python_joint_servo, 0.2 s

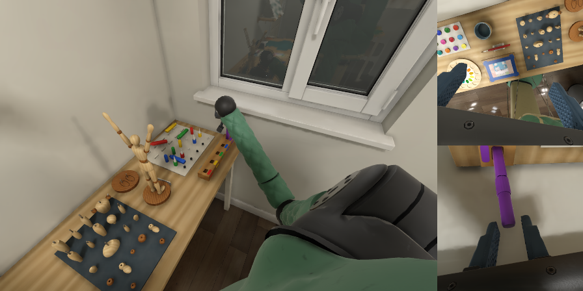R joints 12 25 8 115 -3 -97 -142, 726 -562 952, 46 -49 -75, 73 68 0, 30. L joints 144 61 -114 120 123 -99 56, 563 310 1411, 0 0 -100, 0 -100 0, 110. Torso joints 748. Base. Head -37 43. Camera 126 -48 1512, 58 -43 -69, -60 -80 0
right.servo_j([0.217, 0.431, 0.145, 2.005, -0.054, -1.699, -2.474])
right.gripper.move(0.030)
left.servo_j([2.519, 1.063, -1.998, 2.094, 2.151, -1.722, 0.979])
left.gripper.move(0.110)
torso.move(0.748)
base.move(0.000, 0.000, 0.000)
head.move(-0.640, 0.759)

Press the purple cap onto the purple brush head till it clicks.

right.servo_j([0.235, 0.438, 0.145, 2.014, -0.047, -1.725, -2.481])
